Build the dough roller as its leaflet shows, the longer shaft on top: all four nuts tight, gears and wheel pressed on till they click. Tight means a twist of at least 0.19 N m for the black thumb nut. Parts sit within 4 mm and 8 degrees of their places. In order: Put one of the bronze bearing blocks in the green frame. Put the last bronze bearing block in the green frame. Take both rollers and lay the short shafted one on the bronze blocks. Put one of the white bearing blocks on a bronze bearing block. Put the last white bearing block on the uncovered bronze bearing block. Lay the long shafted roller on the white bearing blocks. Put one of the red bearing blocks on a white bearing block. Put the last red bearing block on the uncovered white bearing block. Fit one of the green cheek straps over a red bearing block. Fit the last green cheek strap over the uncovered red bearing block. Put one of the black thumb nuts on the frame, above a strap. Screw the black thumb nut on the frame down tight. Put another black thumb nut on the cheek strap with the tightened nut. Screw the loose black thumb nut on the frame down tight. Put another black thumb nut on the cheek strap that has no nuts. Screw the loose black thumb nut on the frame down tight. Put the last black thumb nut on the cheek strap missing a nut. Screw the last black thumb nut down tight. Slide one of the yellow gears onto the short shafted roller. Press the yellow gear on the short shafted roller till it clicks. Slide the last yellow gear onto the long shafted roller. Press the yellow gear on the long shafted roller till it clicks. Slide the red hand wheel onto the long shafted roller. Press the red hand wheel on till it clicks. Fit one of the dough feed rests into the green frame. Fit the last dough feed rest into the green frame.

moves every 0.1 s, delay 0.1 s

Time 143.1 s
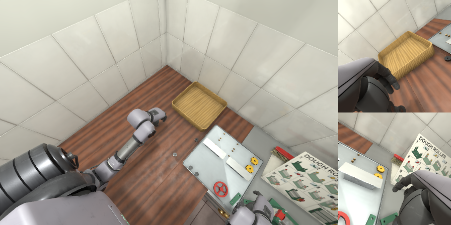C563 R594693224500600500585500552061t515494624i525598626m505544574r489541566l473538560e510654161 L482681323500600500431500427032t515476624i523430626m505430625r489460566l473462559e418653244 E543563

hold
R500502500
R501510498
R501522496
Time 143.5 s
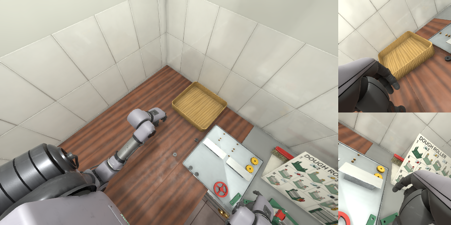C563 R593693224500600500585500552061t515494624i525598626m505544574r489541566l473538560e510654161 L482681323500600500431500427032t515476624i523430626m505430625r489460566l473462559e418653244 E543563

R502538494500501500500
R502552493
R502558494500501500500
R501555496
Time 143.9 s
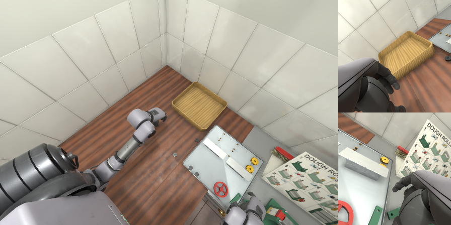C563 R594712221500600500586500551061t515494624i525598626m505544574r489541566l473538560e510653159 L482681323500600500431500427032t515476624i523430626m505430625r489460566l473462559e418653244 E543563

R500545498
R499532499
R500520500
R500511501
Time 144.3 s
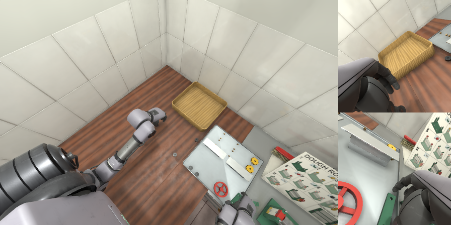C563 R594729220500600500586500551061t515494624i525598626m505544574r489541566l473538560e512654162 L482681323500600500431500427032t515476624i523430626m505430625r489460566l473462559e418653244 E543563

R500504500
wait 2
R500501500
hold
Rt500502500i500498500
Rt500505500i499495500
hold
Rt500505500i499494500
Rt500506500i499494500
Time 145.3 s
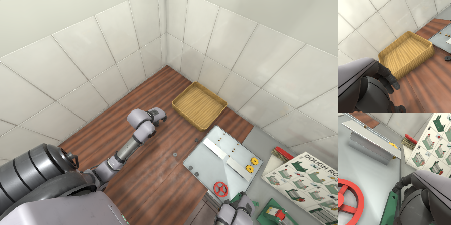C563 R595731221500600500586500551056t515498624i525594625m505544574r489541566l473538560e513654163 L482681323500600500431500427032t515476624i523430626m505430625r489460566l473462559e418653244 E543563

Rt500506500i499494500
Rt500502500i500498500
Rt500507501i499492501m500500499l500500499
Rt501513501i499487501m500500497r500500497l500500497
Rt501517501i499483501
Rm500500497r500500497
Rt501517500i499483500m500500497r500500497l500500498
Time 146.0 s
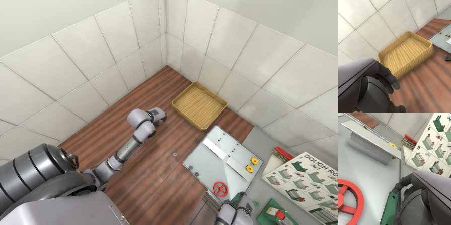C563 R595731221500600500586500551052t514500624i525592626m505544571r489541563l473538557e513654163 L482681323500600500431500427032t515476624i523430626m505430625r489460566l473462559e418653244 E543563

Rm500500497l500500498
Rm500500497r500500497l500500498
R499501499t502516501m500500497r500500497l500500498
R500496499
R503490498m500500497r500501497l500501498
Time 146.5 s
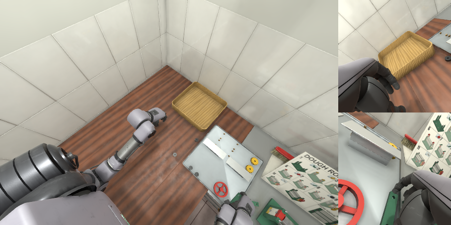C563 R595731221500600500586500551052t514501624i525592626m505544568r489541560l473538555e513654163 L482681323500600500431500427032t515476624i523430626m505430625r489460566l473462559e418653244 E543563

R512477497
R522466495m500500497l500501498
R532458493500499500500m500501498r500501499l500501498
R539454491500498500500
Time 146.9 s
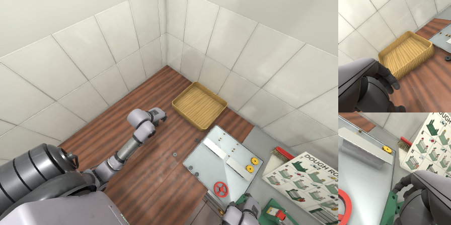C563 R599722219500600500586500551052t514500624i525591626m505544565r488542557l473539553e516654159 L482681323500600500431500427032t515476624i523430626m505430625r489460566l473462559e418653244 E543563

R544456489
R547461489500499500500
R548465488500498500500
R546469488
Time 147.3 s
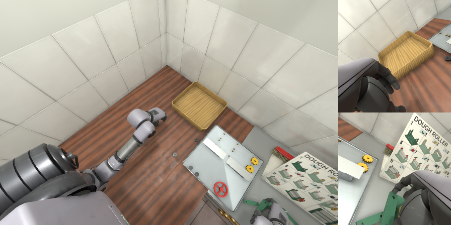C563 R618703215500600500585500553053t514500624i525591626m505545563r488542556l472539551e533650151 L482681323500600500431500427032t515476624i523430626m505430625r489460566l473462559e418653244 E543563

R536477491
R523485495500499500500
R511493497
hold
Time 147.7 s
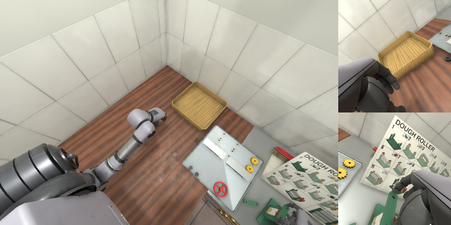C563 R633693211500600500584500554053t514500624i525591626m505545563r488542556l472539551e549644147 L482681323500600500431500427032t515476624i523430626m505430625r489460566l473462559e418653244 E543563

hold
hold
hold
hold
R500500500t503517500m500500499l500501499
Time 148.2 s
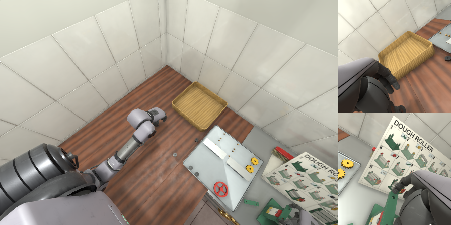C563 R634693210500600500584500555053t514500624i525591626m505545563r488542556l472539551e549643147 L482681323500600500431500427032t515476624i523430626m505430625r489460566l473462559e418653244 E543563

R501500499
hold
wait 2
B500498498
R500500500 B499494495
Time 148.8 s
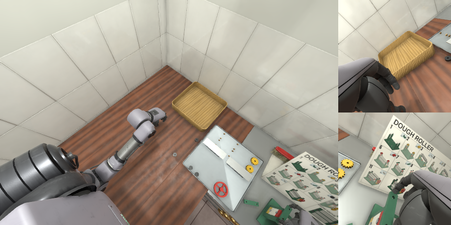C563 R635693210500600500584500555053t515500624i525591626m505545562r488542556l472540550e550643147 L482681323500600500431500427032t515476624i523430626m505430625r489460566l473462559e418653244 E543563

B498492493
hold
hold
hold
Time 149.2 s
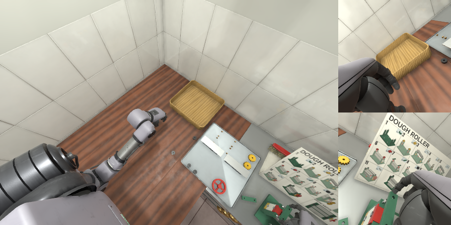C563 R639694214500600500584500555053t515500624i525591626m505545562r488542556l472540550e554644151 L486682327500600500432500427032t515476624i523430626m505430625r489460566l473462559e422654248 E543563

hold
hold
hold
R499503501499500499500
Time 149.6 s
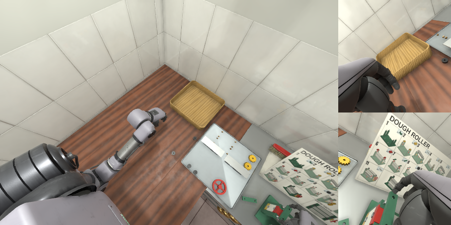C563 R639694214500600500584500555053t515500624i525591626m505545562r488542556l472540550e555644151 L486682327500600500432500427032t515476624i523430626m505430625r489460566l473462559e422654247 E543563

R499507502498500498500
R498509503
R499508502499500499500
R500506500
